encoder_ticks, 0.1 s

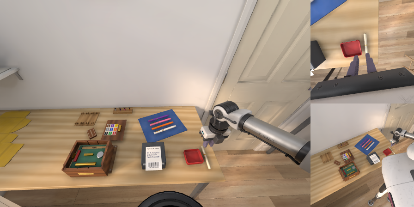R joints 80 106 -97 124 -80 76 16, 621 -130 127, 0 0 -100, 43 -90 0, 21. Torso joints 655. Base. Camera 250 25 655, 72 22 -65, 30 -96 0
2956,3258,949,3454,1140,2911,2227,21,655,0,0,2048

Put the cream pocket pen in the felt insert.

2961,3242,911,3436,1109,2892,2258,21,655,0,0,2048
